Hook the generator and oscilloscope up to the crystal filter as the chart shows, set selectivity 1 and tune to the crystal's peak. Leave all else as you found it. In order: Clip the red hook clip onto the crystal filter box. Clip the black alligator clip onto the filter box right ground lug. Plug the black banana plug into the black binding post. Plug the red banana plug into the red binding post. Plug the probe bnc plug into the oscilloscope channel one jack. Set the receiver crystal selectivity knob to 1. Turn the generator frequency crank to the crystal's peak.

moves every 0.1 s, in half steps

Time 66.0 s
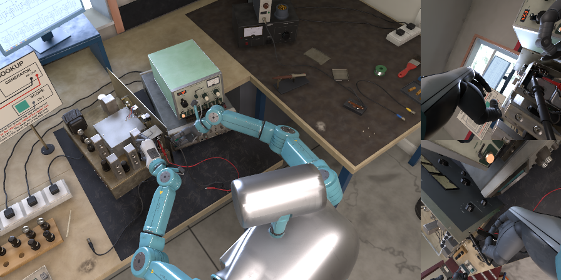C553 R444796469411506454494596525001t517534606i519556608m506545562e554775453 L417781452436560548520573435011t517472606i518435607m506457574e438784342

hold
R500500502
hold
hold
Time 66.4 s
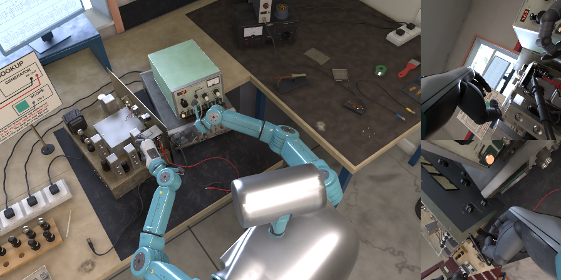C553 R444796470411506455494596525001t517534606i519556608m506545562e554775453 L416781452436560548520573435011t517472606i518435607m506457574e438784342

hold
hold
hold
hold
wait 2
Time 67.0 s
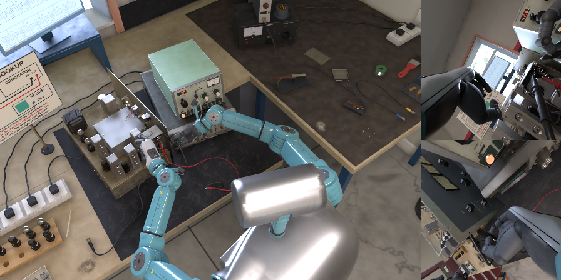C553 R444796469411506455494596525001t517534606i519556608m506545562e554775453 L416781452436560548520573435011t517472606i518435607m506457574e437784342

hold
hold
hold
hold
